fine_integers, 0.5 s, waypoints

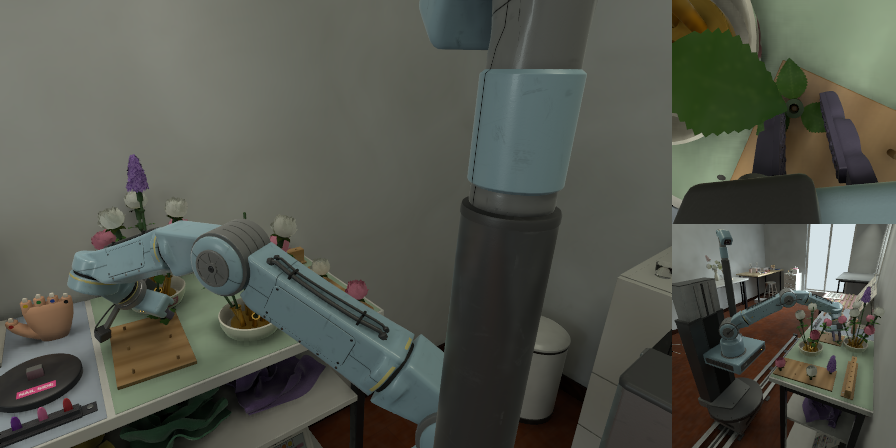R 699 248 30, 31 -53 -79, -87 -50 0, 25. Base. Camera -179 392 534, 76 -55 -35, -59 -81 0
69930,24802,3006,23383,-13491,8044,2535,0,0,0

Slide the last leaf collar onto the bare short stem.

69947,24831,2988,23390,-13494,8048,0,1,-5,-3
